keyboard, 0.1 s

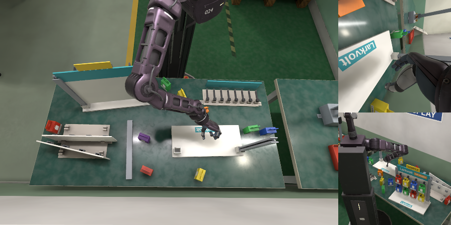R 230 819 176, 3 77 -64, 100 3 8, 42, tips 12 12 105, 20 67 105, 5 67 105, -8 34 56, -18 33 50. Base. Camera 920, 4 94 34, 100 -4 0

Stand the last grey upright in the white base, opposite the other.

B -7 -15 0.0
